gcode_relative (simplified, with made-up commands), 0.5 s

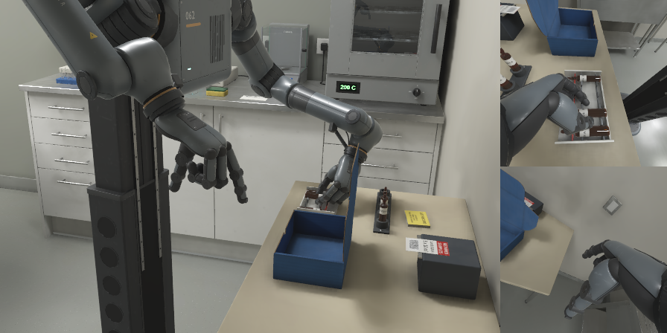R 354 -388 281, 0 0 -100, 100 0 0, 71, tips 17 -13 122, 29 105 124, 6 44 75, -13 40 67. L 341 251 22, -62 -3 -79, -43 85 30, 12, tips 17 -26 123, 25 -65 125, 6 -44 73, -13 -40 65. Base. Camera 757 -1067 613, -41 85 -35, 90 44 1

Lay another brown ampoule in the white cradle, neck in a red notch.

T1 G91 G1 X0.0 Y0.0 Z0.0 A0.0 B0.0 C0.0 S70.4
T2 G91 G1 X5.5 Y-2.2 Z46.3 A0.1 B-4.4 C-0.5 S17.2
T2 M100 (thumb) 0.1 -0.8 -0.1
T2 M100 (index) 0.2 -2.6 -0.5
